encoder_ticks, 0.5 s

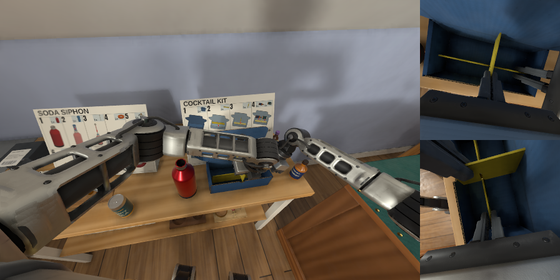R joints 47 37 -61 77 -97 75 -77, 461 -155 48, -12 43 -90, 96 27 1, 8. L joints 69 -4 -97 80 -127 86 104, 422 -86 93, 30 8 -95, 27 -96 0, 2. Torso joints 453. Base. Camera 120 9 567, 69 8 -72, 11 -99 0
2582,2466,1352,2924,947,2905,1169,8,2834,1998,949,2955,599,3026,3234,2,453,0,0,2048

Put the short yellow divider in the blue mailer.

2582,2466,1352,2923,947,2905,1168,9,2817,1996,935,2938,585,3007,3238,0,453,0,0,2048
